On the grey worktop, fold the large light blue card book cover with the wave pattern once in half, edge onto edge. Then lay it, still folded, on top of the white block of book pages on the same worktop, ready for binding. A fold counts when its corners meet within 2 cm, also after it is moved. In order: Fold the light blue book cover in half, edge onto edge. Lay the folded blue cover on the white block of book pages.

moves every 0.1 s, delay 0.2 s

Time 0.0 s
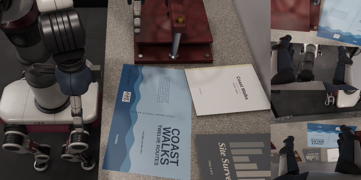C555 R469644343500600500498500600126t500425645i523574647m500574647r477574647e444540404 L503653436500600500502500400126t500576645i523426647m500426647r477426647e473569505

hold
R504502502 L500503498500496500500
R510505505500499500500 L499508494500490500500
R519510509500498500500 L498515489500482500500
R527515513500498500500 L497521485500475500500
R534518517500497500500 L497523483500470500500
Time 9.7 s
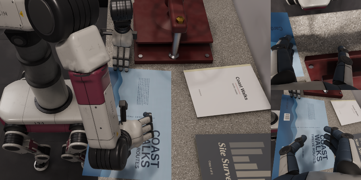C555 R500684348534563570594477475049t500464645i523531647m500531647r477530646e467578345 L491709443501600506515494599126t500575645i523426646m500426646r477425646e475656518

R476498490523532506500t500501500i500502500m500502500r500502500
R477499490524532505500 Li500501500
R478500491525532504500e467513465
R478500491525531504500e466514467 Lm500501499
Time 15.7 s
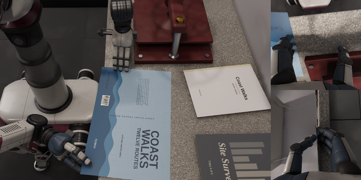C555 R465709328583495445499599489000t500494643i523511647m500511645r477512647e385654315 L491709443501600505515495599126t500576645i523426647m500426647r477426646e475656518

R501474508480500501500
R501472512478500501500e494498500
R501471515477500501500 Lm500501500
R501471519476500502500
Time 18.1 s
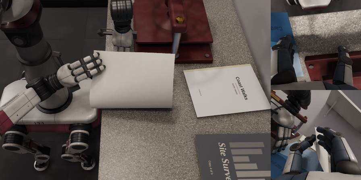C555 R471678407590467528493426433000t500494643i523511647m500511645r477513647e385669325 L491709443501600505515495599126t500576645i523426647m500426646r477426647e475656518

R502522516477500503500
R501522512478500503500
R501521509479499502500 Lr500500499
R501520506481499502500
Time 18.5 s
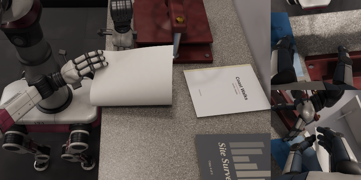C555 R472688415591482536496407463000t500494643i523511647m500511645r477513647e383671328 L491709443501600505515495599126t500576645i523426647m500426647r477426647e475656518

R501519504482500502500
R500518502483500502500 Lm500501500
R500516501486500502500 L500501500
R500510500491500502500 L500492502
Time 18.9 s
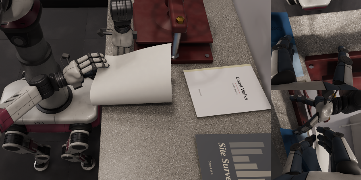C555 R472696417591494540499401489000t500494643i523511647m500511645r477513647e381672329 L491709443501600505515495599126t500576645i523426647m500426647r477426646e475656518

L500480506502501500500
R500500500 L502467516i500501500e505487512
L503458523501502500500i500499499m500499500e506482519
R501502503 L505451517500504500500i500498499e513464515
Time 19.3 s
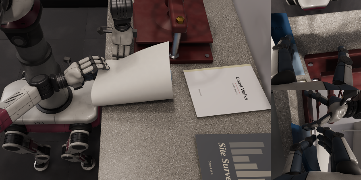C555 R472700417591501540500400500000t500494643i523511647m500511645r477513647e380672330 L491704445501600506516494599126t500576645i523428647m500427647r477426646e477653520

R501504505 L505448503500508500500e519447506
R500505505 L504451488499513499500e519441496
R500504505 L503459479496519499500e513455490
R501504506 L503474472493524498500e507477486
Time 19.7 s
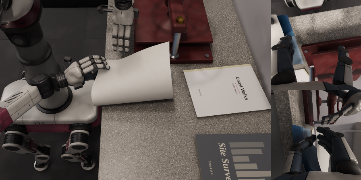C555 R473701419591501540500400500000t500494643i523511647m500511645r477513647e380674332 L493683450503600506524494597126t500576645i523426647m500426647r477426646e483634524

R501504506 L503488467491526497500e503494485
R501503504 L502496464491527496500e501502486
R500501501 L502497464490527496500
L502498465490527496500
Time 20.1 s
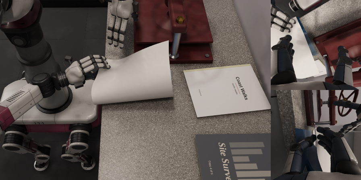C555 R473702421591500540500400500000t500494643i523511647m500511645r477513647e380676334 L494674437506600494555501583126t500576645i523426647m500426647r477426646e485628518

L503497465490527496500
L502497464490528496500
L502497464490528496500
L503498462490527496500
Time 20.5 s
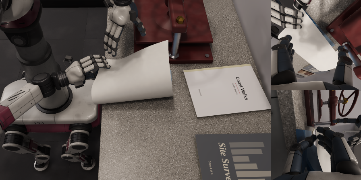C555 R473702421591501540501400500000t500494643i523511647m500511645r477513647e380676334 L495673422506597478583507555126t500576645i523426647m500426647r477426646e485629512

L504500459489526496500
L504504453489523497500e496512470
L505509449489518498500e493516465
L505515449489513500500
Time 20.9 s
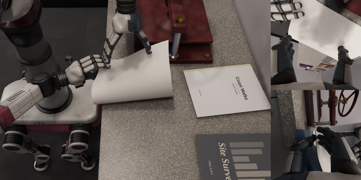C555 R473702421591501540501400500000t500494643i523511647m500511645r477513647e380676334 L496672405500593463598508518126t500576645i523426647m500426647r477426646e484632502

L504520454490509500500
L503529470493505500500
L501536486
L501540497
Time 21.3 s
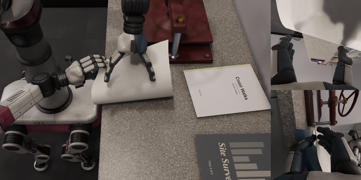C555 R473702421591501540501400500000t500494643i523511647m500511645r477513647e380676334 L498679385492587451600509499126t500576645i523426647m500426647r477426646e480638488

L500540500
L500539500
L499537501
L500532502
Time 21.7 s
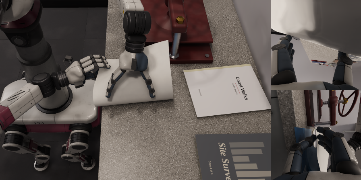C555 R473702421591501540501400500000t500494643i523511647m500511645r477513647e380676334 L498695383492586450600509498126t500576645i523426647m500426647r477426646e477646487

L500527502
L500522502
L499519502
L499514501
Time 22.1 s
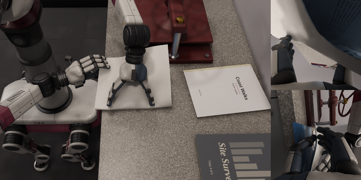C555 R472702421591501540501400500000t500494643i523511647m500511645r477512647e380676334 L498706382492586450600508498126t500577644i523425646m500426647r477426646e475650486

Lt500497501
hold
Lt500496502i500503502
hold
Rt500486501i500506499m500509501r500506499 Lt500495502
